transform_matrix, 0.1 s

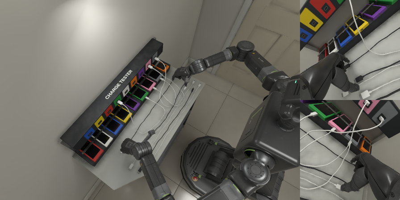R 528 -166 49, -10 0 -99, 99 0 -10, 55, tips 15 0 125, 15 97 126, 6 43 74, -10 41 66, -21 39 60. L 526 370 48, -10 3 -99, -100 0 10, 55, tips 16 0 125, 15 -97 126, 6 -43 74, -10 -40 66, -21 -39 60. Base. Camera 306 504 1049, 27 -39 -88, -83 -56 -1
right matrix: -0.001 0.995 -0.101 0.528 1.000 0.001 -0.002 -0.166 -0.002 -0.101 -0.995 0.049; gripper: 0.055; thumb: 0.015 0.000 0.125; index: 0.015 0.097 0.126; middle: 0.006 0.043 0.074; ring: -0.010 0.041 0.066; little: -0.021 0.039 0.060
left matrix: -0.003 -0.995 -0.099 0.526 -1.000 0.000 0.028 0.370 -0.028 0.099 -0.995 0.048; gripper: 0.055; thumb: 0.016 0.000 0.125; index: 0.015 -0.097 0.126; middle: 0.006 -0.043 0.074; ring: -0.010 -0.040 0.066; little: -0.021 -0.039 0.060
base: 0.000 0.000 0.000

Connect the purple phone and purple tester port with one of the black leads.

right matrix: -0.020 0.996 -0.093 0.533 1.000 0.019 -0.005 -0.170 -0.003 -0.093 -0.996 0.048; gripper: 0.045; thumb: 0.015 0.007 0.119; index: 0.015 0.087 0.121; middle: 0.006 0.044 0.073; ring: -0.010 0.041 0.065; little: -0.021 0.039 0.059
left matrix: -0.002 -0.996 -0.093 0.529 -0.996 -0.006 0.088 0.372 -0.088 0.092 -0.992 0.048; gripper: 0.042; thumb: 0.016 -0.010 0.114; index: 0.015 -0.086 0.120; middle: 0.006 -0.043 0.075; ring: -0.010 -0.040 0.065
